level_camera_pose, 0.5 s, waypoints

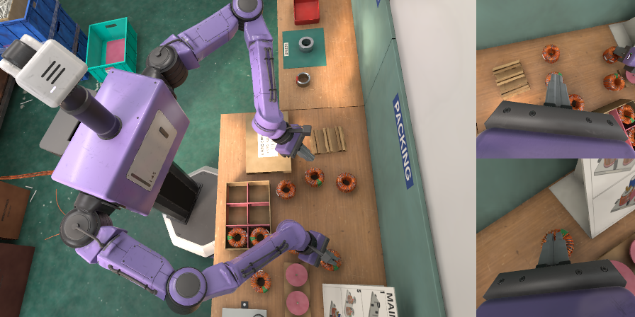R 123 1110 53, 61 73 -31, -46 0 -89, 4. L 69 987 364, 57 76 -30, -46 0 -89, 0. Base. Camera 1165, -15 92 35, 99 16 0
R531777263561573469454500411004 L517747341557576470454500411000 B500500500

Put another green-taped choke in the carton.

R528756264561573469455500411009 L517747341557576469452500412000
